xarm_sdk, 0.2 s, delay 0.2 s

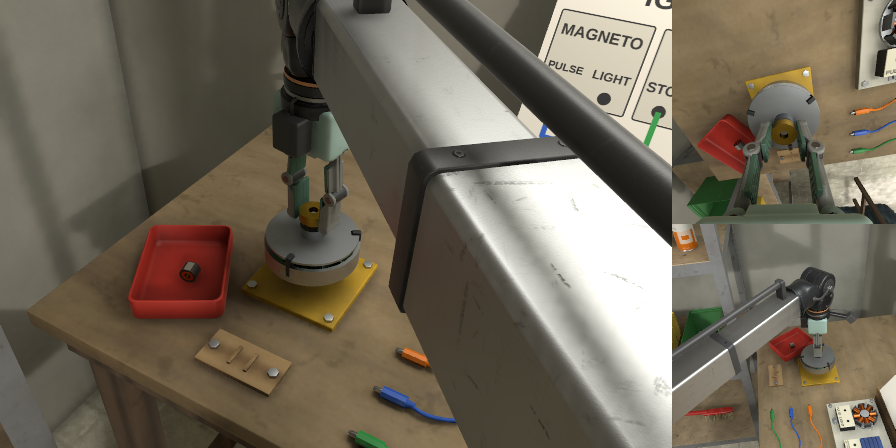R 569 -641 106, 0 0 -100, -97 24 0, 30. Base. Camera 363 -194 481, 29 -72 -62, -91 -41 5
arm.set_servo_cartesian([569.2, -640.5, 106.4, 179.9, 0.1, -103.7])
arm.set_gripper_position(269)
base.move(0.0, 0.0, 0.0)

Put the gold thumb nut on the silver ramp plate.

arm.set_servo_cartesian([569.2, -640.6, 106.5, 179.9, 0.1, -166.7])
arm.set_gripper_position(216)
